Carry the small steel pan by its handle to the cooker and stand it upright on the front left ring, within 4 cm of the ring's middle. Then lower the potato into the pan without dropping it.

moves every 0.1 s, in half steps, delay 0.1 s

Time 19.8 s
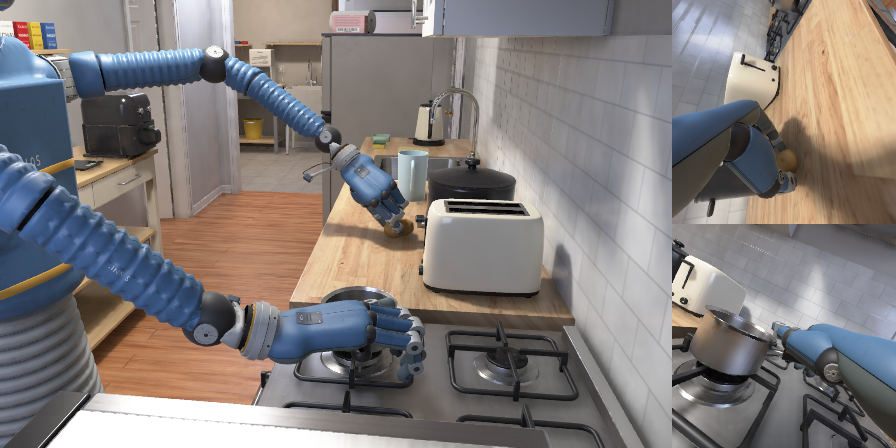C519 R518642458553583515584446505000t607652627i541629668m509635678r476626669e370538430 L542636649551582525456500590031t526463698i527384699m511430620r481435607e407522693

R502494502 Lt501484496i502519497m500501495r500500495
R502494502 Lt502476494i503527495m500501495
R502494502 Lm500501495r500500495
R502494502 Lt502476494m500500495r500500495
Lm500500495
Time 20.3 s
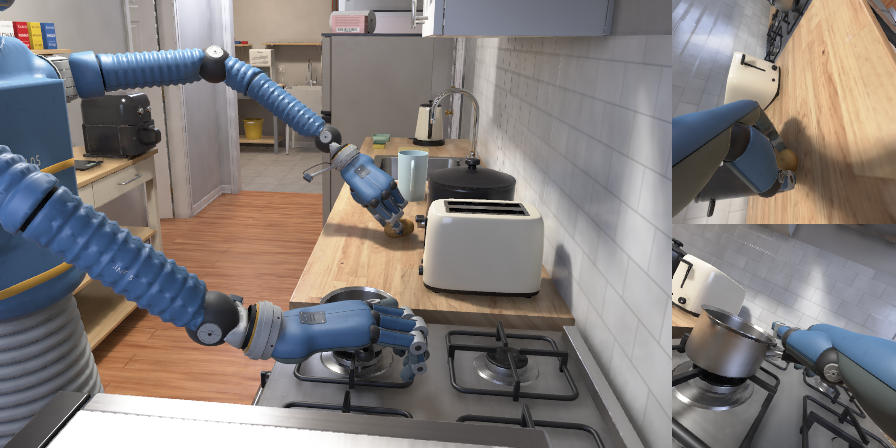C519 R519642458553583515584446504000t607652627i541629668m509635678r476626669e370538431 L542636649552582525456500590026t526460698i527387699m511431614r481435601e407522693

R498496504 Lm500500495r500499496
Li504525494m500500495r500499496
hold
Lm500500495r500499496
hold
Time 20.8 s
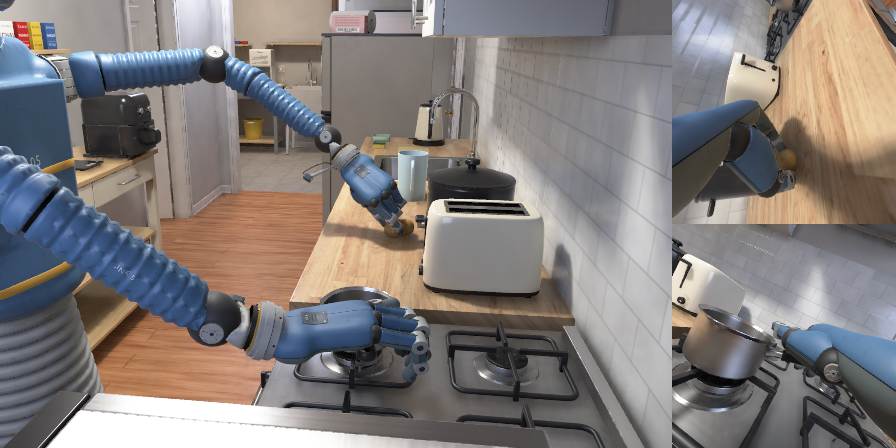C519 R520642458553583515584446504000t607652627i541629668m509635678r476626669e371539431 L542636649552582525456500590026t526460697i527387700m511430606r481434595e407522694

Lm500499497r500498497
Lm500498498r500498498
R498496508 L496496502
hold
hold
hold
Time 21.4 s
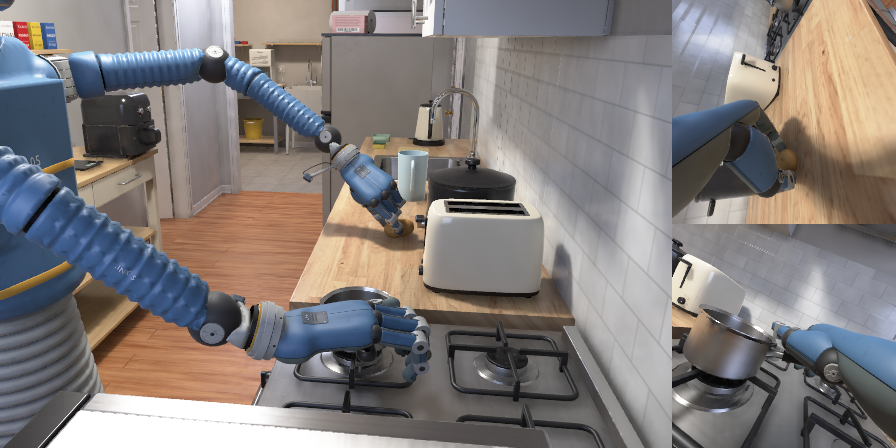C519 R520643459553583515584446504000t607652627i541629668m509635678r476626669e371539432 L542636649552582525456500590027t526460697i527387700m511429602r481431590e407522694

hold
R496474504 L496474500
R498452504 L496452498
R498420502e496470494 L493420488
R496400498 L487402473
R487390479 L479400449494494504500
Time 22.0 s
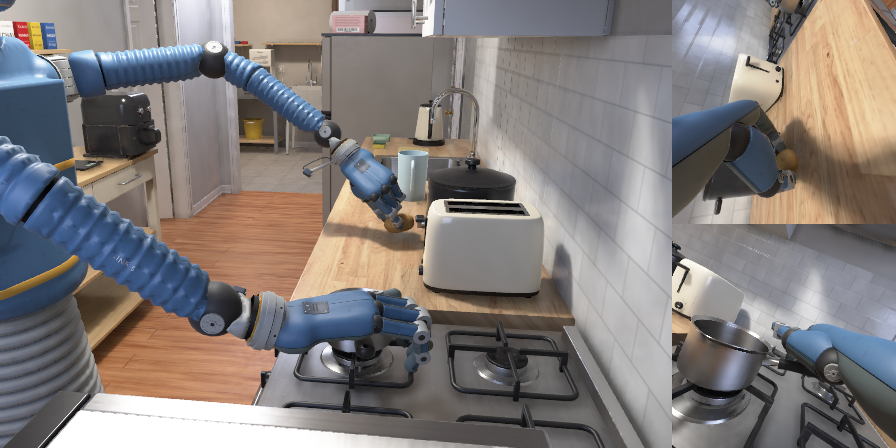C519 R521636459554583515584445504000t607652627i541629668m509635678r476626669e370534430 L542630649552582525456501590027t527460698i527387700m511429602r481431590e406517694

R478390463 L470408424487490509500
R467404440 L463424404483486513500
R460414428 L460438392483486515500
R456428421502498500500 L460450390483486515500
R454434425 L464458392483488513500
